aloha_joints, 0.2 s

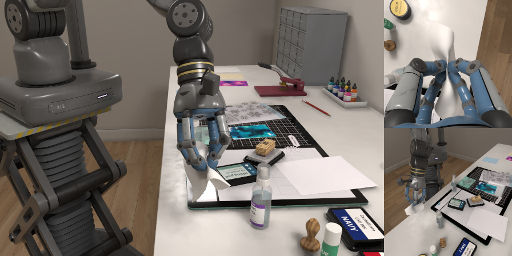R joints -5 51 75 147 -36 19, 582 -23 150, 39 -29 -87, -91 -23 -33, 5, tips 0 -10 121, 7 0 120, 0 8 120, -8 0 120. Torso joints 218. Camera 889 -380 408, -63 67 -38, 73 68 -1
[-0.089, 0.894, 1.311, 2.561, -0.623, 0.334, 0.04, 0.000, -0.010, 0.121, 0.007, 0.000, 0.120, 0.000, 0.008, 0.120, -0.008, 0.000, 0.120, 0.218]

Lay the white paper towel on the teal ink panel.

[-0.151, 0.768, 1.418, 2.585, -0.631, 0.298, 0.00, 0.000, 0.006, 0.110, -0.015, 0.000, 0.103, 0.000, -0.015, 0.102, 0.016, 0.000, 0.102, 0.218]
